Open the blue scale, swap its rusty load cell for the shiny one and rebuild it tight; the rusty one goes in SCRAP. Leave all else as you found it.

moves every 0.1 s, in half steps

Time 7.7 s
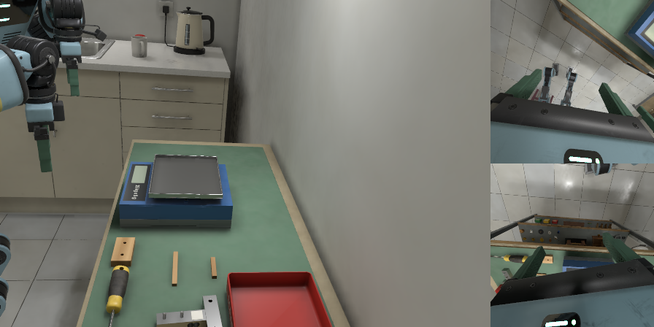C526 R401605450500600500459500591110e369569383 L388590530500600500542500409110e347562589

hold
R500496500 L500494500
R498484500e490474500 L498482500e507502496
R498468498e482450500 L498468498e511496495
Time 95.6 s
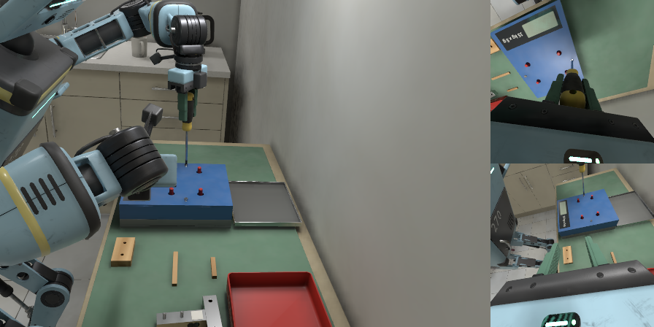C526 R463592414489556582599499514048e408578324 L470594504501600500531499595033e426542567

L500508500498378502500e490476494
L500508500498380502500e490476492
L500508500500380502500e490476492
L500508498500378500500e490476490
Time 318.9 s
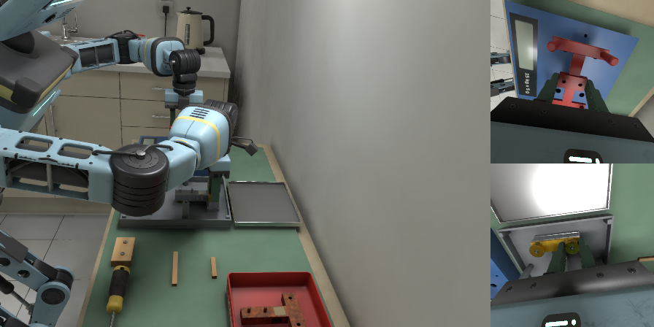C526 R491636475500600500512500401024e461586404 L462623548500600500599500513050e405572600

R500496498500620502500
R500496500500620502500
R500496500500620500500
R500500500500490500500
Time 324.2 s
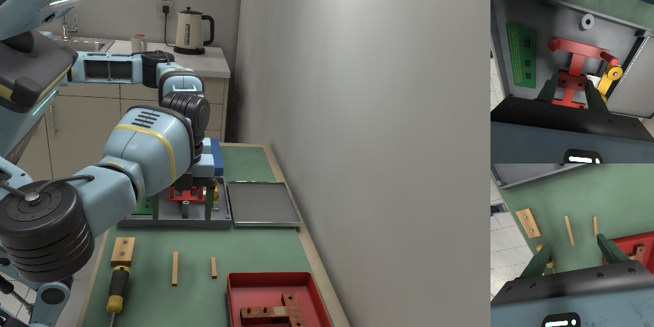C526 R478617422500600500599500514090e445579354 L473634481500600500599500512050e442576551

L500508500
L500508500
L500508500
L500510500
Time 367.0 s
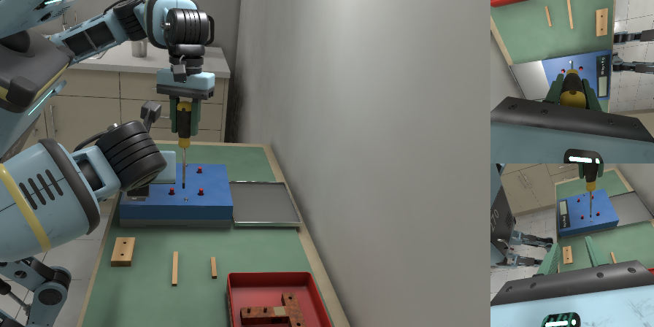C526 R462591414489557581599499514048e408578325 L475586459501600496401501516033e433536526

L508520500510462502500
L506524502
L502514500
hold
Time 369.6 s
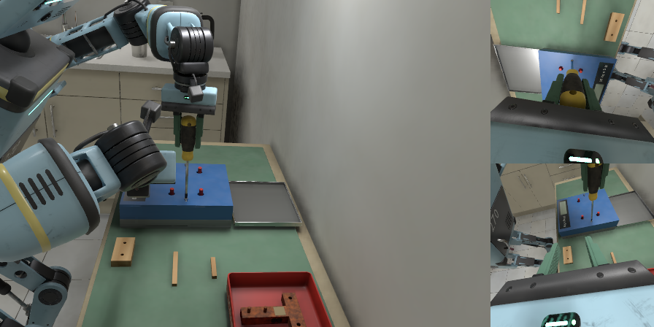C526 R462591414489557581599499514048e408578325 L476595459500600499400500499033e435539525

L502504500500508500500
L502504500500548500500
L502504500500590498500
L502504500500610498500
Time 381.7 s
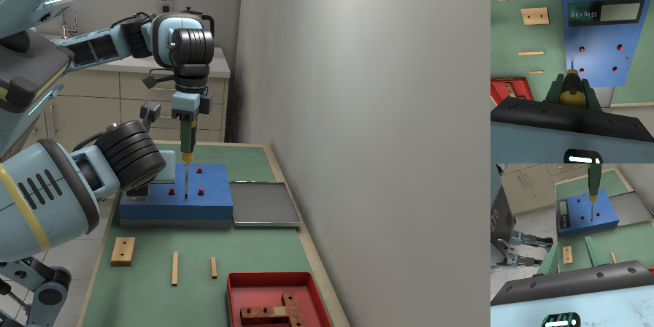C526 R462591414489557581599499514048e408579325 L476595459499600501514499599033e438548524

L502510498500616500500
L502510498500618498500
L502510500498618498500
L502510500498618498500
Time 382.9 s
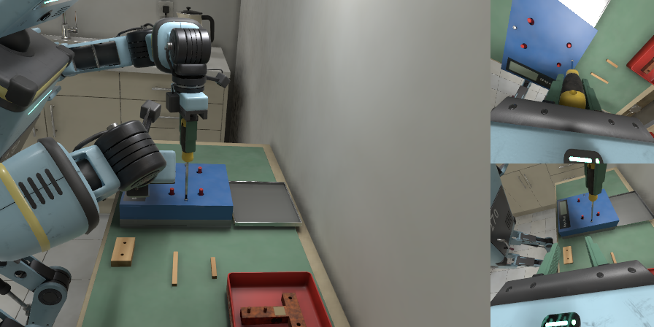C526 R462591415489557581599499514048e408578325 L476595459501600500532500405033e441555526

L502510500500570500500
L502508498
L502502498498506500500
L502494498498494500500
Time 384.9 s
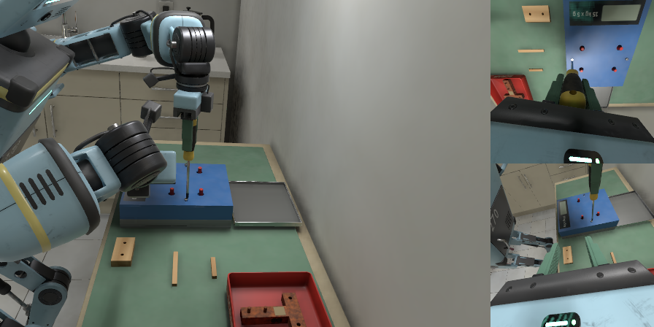C526 R462591414489557581599499514048e408578325 L477595459499600501501499600033e438546524

L500500500498384500500
L500498500500384500500
L498500502500386502500e490476498
L498500502500386502500
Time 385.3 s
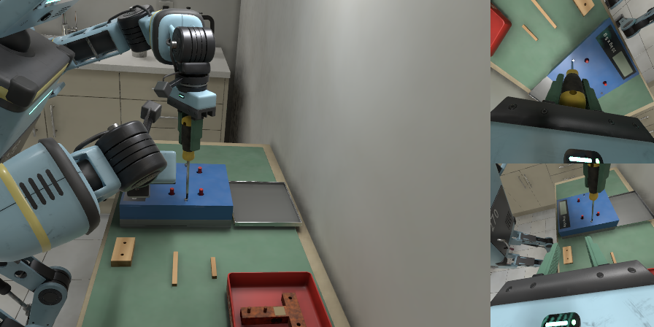C526 R462591414489557581599499514048e408578325 L477594459499600500432500574033e436542524

L498498502500384500500
L498500500500392500500
L498502500500434500500
L500504500500476500500
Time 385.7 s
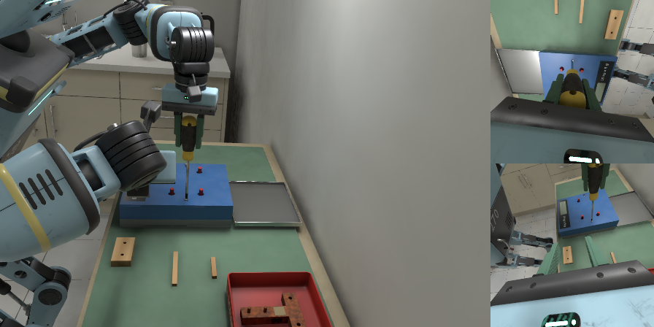C526 R462591414489557581599499514048e408578325 L476595459500600499400500501033e434539524

L500508500
L500512500
L502510500
L502510500
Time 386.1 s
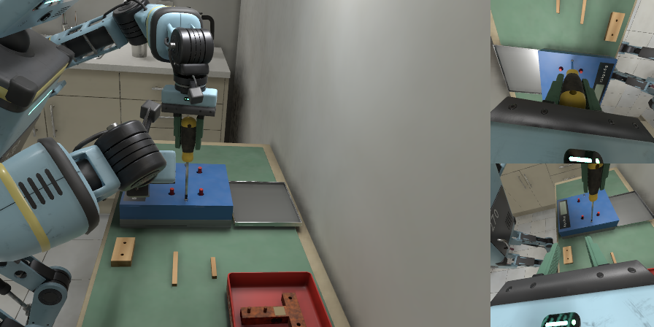C526 R462591414489557581599499514048e408578325 L476595459499600499400499499033e435539524

L502510500500500500500
hold
L502510500500508500500
L502510500500548500500
L502510500500592500500
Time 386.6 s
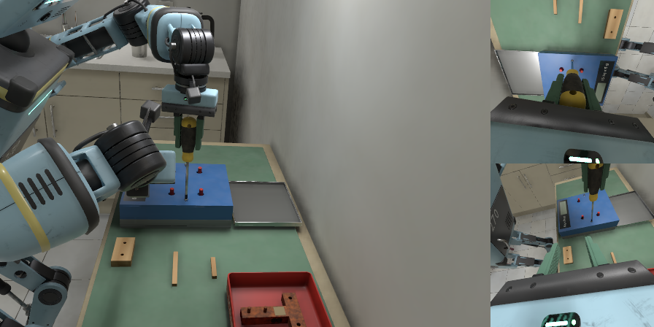C526 R462591414489557581599499514048e408578325 L476595459499600499401499513033e435540524

L502510500500612500500
L502510500500616500500
L502510500500616498500
L502510500500618498500
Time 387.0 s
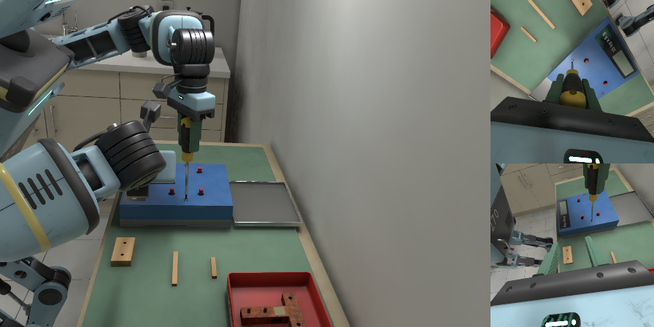C526 R462591414489557581599499514048e408578325 L476595459499600500443500582033e437544525

L504510498500618500500
L504510498500616500500
L502510498500616498500
L502510498500618498500
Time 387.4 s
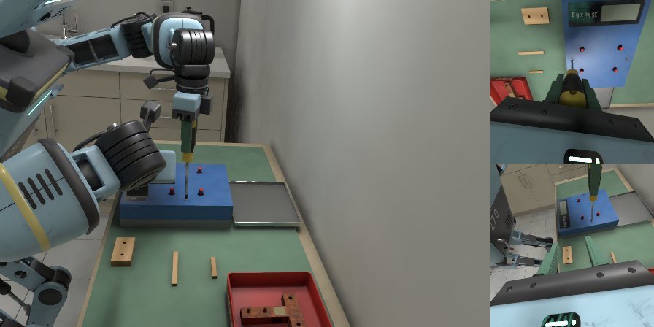C526 R462591414489557581599499514048e408578325 L477595459499600501514500599033e438548524

L502510498500618498500e504512502
L502510500500618498500e504512506
L502510500498618498500e506514506
L502510500500618498500
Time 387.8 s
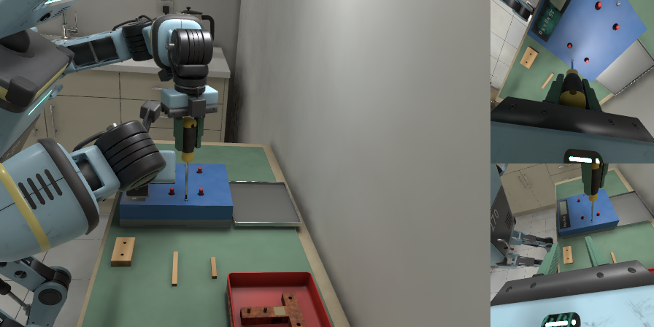C526 R462591414489557581599499514048e408578325 L476595459500600501589500545033e439550525

L502510498500618498500
L502510498500618498500
L502510500500618498500
L502510500498616498500
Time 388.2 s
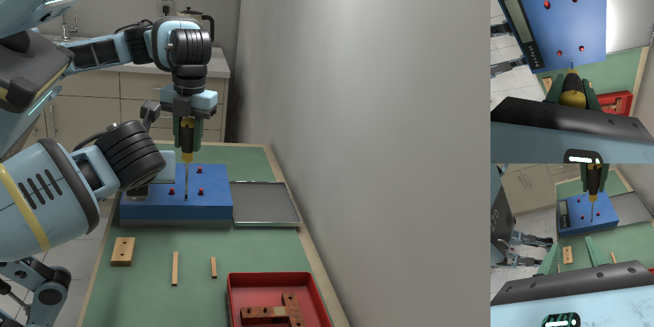C526 R462591414489557581599499514048e408579325 L476595458501600501592500461033e440553525

L502510500498616500500
L502510500500618500500
L502510500500618498500
L502510500498610498500
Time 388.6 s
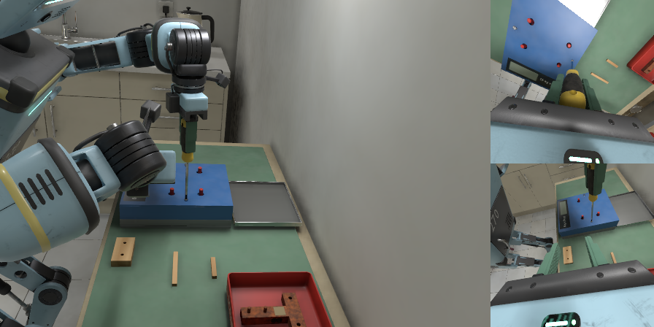C526 R462591414489557581599499514048e408579325 L476595459501600500532500405033e441555526

L502510500498570500500
hold
L502502498
L502494498500494500500
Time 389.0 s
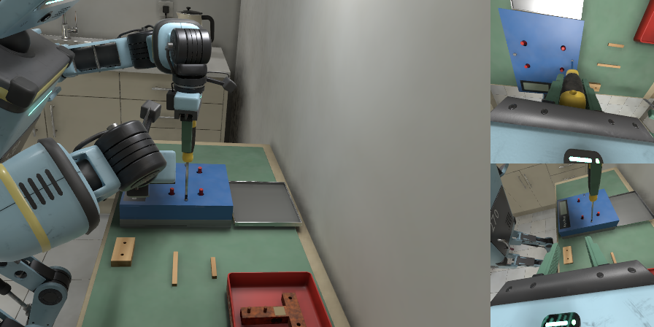C526 R462591415489557581599499514048e408579325 L476595459500600500502500400033e441556526

L502494498500454500500
L500494498498410498500e496484504
L500498500498390498500
L500498500498386500500
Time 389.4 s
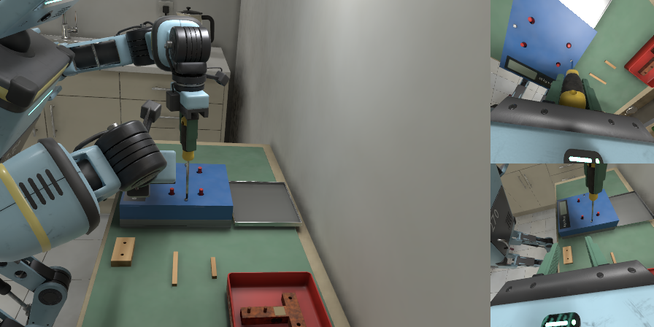C526 R462591414489557581599499514048e408578325 L476594459502600500554499416033e440554526

L500502498500386502500
L502500498500386502500
L502498498500386500500
L502498500500384500500
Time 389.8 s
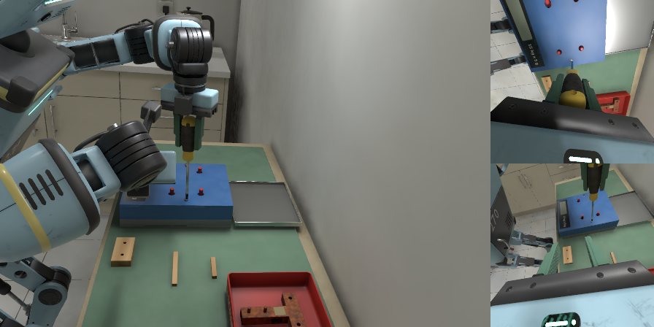C526 R462591414489557581599499514048e408578325 L477595458500600501599500485033e440552525

L502500500498384500500e496486500
L502500500498386500500
L500500502500386500500
L500500502500384500500
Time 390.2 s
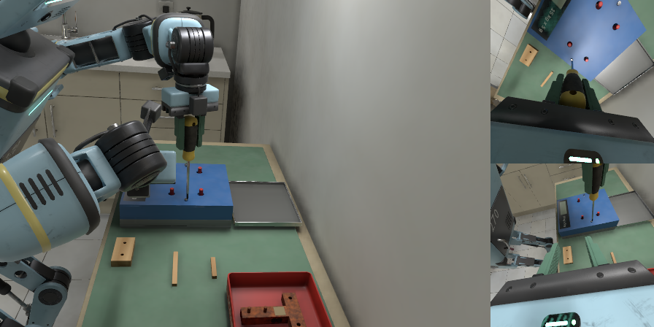C526 R462591414489557581599499514048e408578325 L477595458500600501576500565033e439549525

L502500500500384500500
L502500500498384502500
L500500502498386502500e494480500
L500500502500386500500
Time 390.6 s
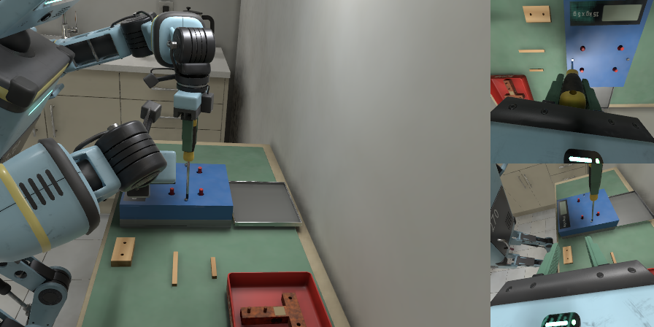C526 R462591414489557581599499514048e408578325 L477595459499600500511500599033e438546525

L498500502500384500500
L498500502500384500500
L500500502500384502500
L500500500500386502500
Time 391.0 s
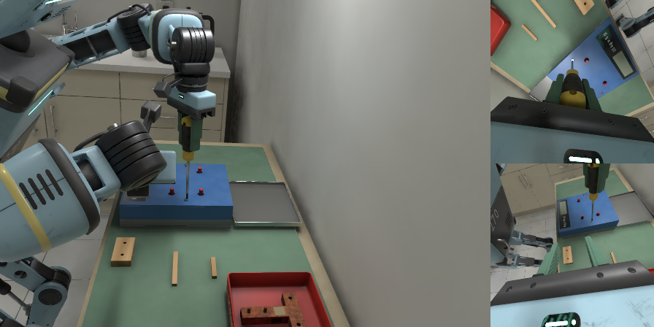C526 R462591414489557581599499514048e408578325 L477595459499600500425500566033e436542525

L498498500500386500500
L498498500500392500500
L498502500498432500500
L500504500500476500500
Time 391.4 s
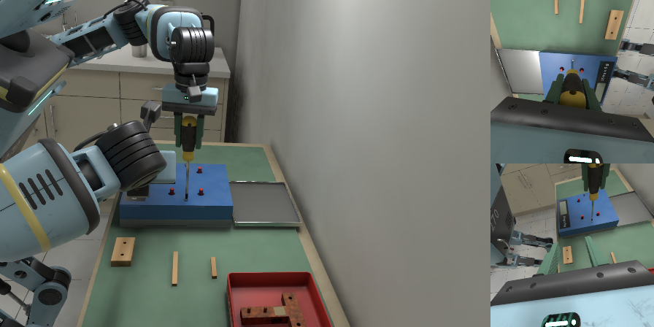C526 R462591414489557581599499514048e408578325 L477595459500600499400500503033e435539524

L500508502500496500500
L500512500
L502512500
hold
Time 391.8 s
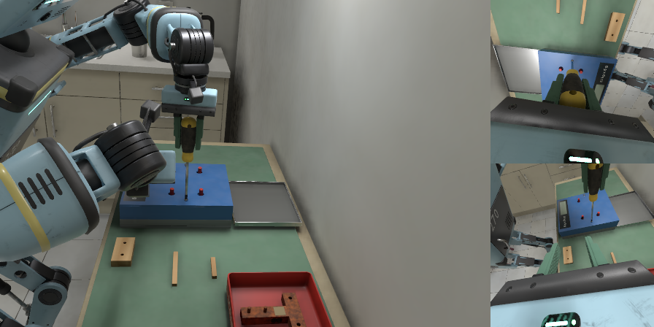C526 R462591415489557581599499514048e408578325 L476595459500600499400500499033e435539525

hold
L502510500500548500500
L504510498500596500500
L504510498500614500500
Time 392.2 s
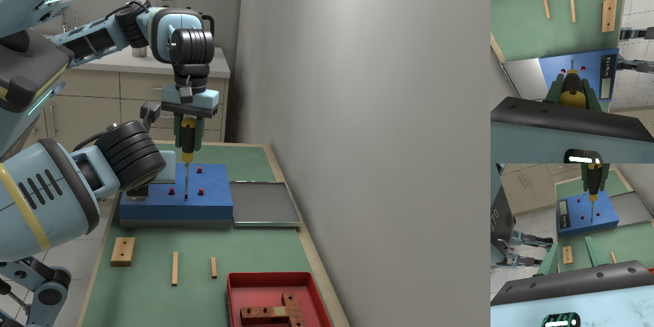C526 R462591414489557581599499514048e408578325 L476595459499600499402499522033e436541524

L502510498500616498500
L502510498500618498500e506516502
L504510500500618498500
L504510498500618498500
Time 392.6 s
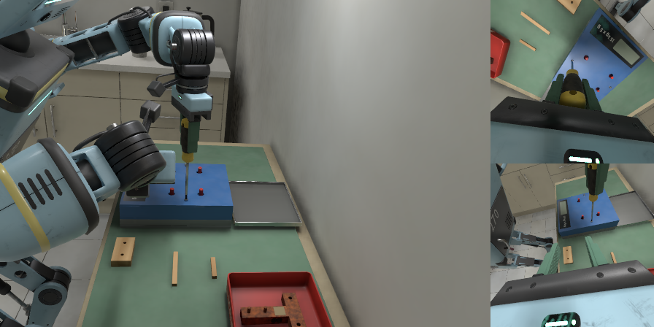C526 R462591414489557581599499514048e408578325 L477595459499600500462499592033e437545524

L504510498500618498500
L502510498500616498500
L502510498500616498500
L502510498500618498500
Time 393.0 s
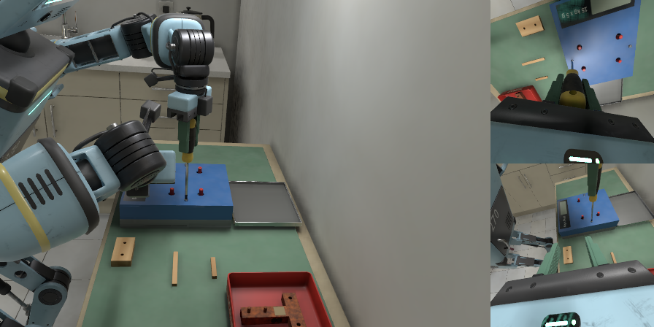C526 R462591414489557581599499514048e408578325 L476596458499600501544499590033e438548524

L504510500498618498500
L504510500498618498500
L502510498500618498500
L502510498500618498500e504510502
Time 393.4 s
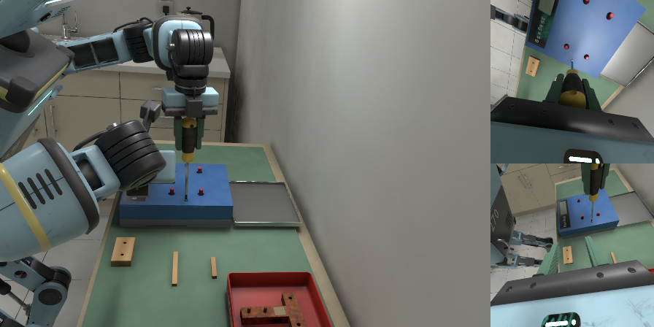C526 R462591415489557581599499514048e408578325 L476596458500600501597500525033e440552524

L502510498500616498500e504512504
L502510500498618498500e503512510
L502510500498618498500
L502510500498616498500
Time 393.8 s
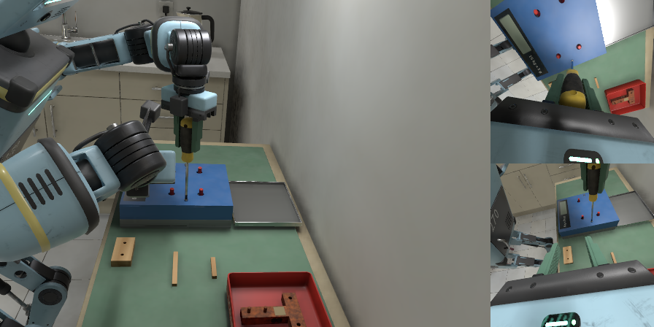C526 R462591415489557581599499514048e408578325 L476596459500600501588500452033e440553525

L502510500500616498500
L502510500500618498500
L502510500500610500500
L504510500498570500500
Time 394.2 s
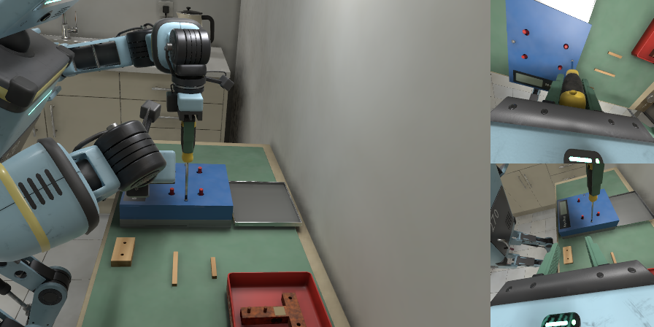C526 R462591414489557581599499514048e408578325 L476596459501600500513500401033e441555526

L502510498498528500500
L502502498
L502494498500494498500
L502494498498454498500
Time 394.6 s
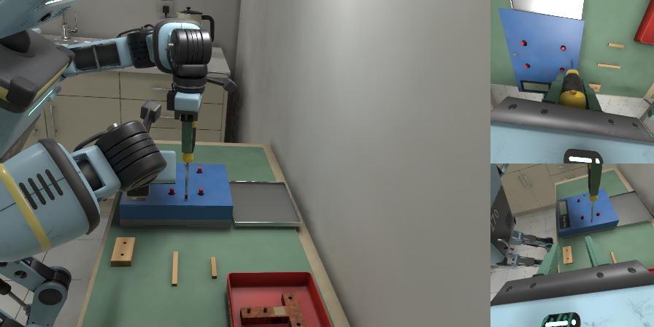C526 R462591414489557581599499514048e408578325 L476595459500600500504500400033e441556526

L502494498498410498500
L500498498500390500500
L500500498500386500500
L502500498498386500500
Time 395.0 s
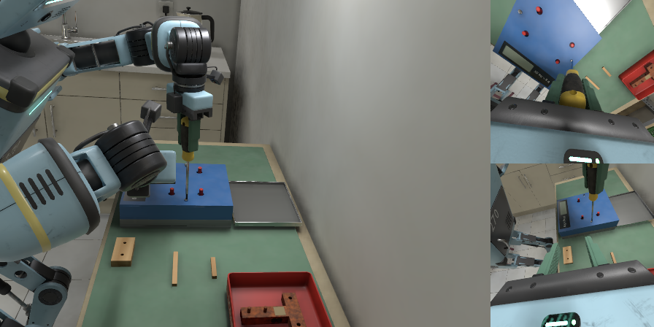C526 R462591415489557581599499514048e408578325 L476595458501600500562500422033e440554525

L502500500498384500500e496482498
L502500500498384500500
L502500500500384500500
L502500500500386502500
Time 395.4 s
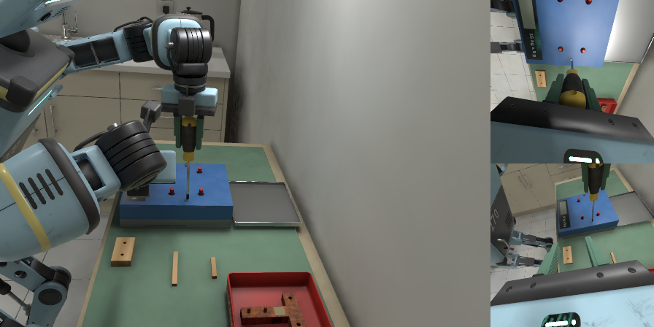C526 R462591415489557581599499514048e408578325 L477595458501600501600499507033e439551525

L500500500498386502500
L500500500500384500500
L500500502500384500500
L502500500500386500500
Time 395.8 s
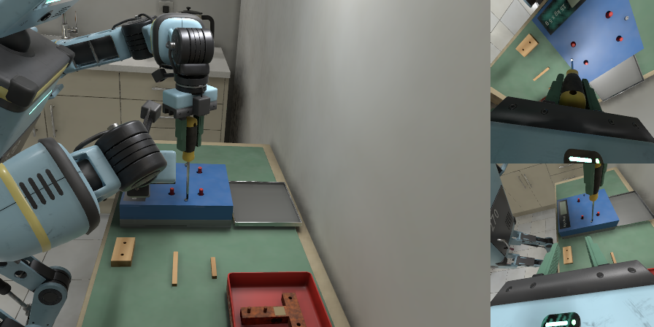C526 R462591414489557581599499514048e408578325 L477595458500600501561499580033e439548524

L502500502500384500500
L500500502500384500500e492480500
L500500502498384500500
L500500502498384500500
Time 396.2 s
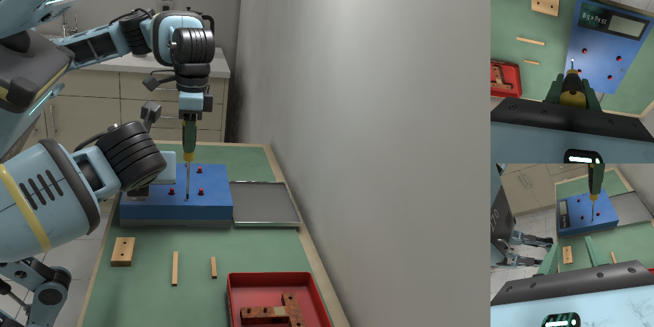C526 R462591414489557581599499514048e408579325 L477595459500600500479500598033e437545524

L500500502500386502500
L498500502500386502500
L498500500500386500500
L498498500500384500500
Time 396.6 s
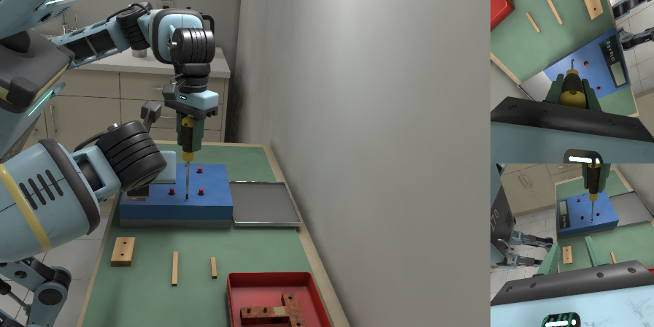C526 R462591414489557581599499514048e408578325 L477595459499600500413500549033e436542524

L498500500500392500500
L498502500500432500500
L500504500498474500500
L500508500
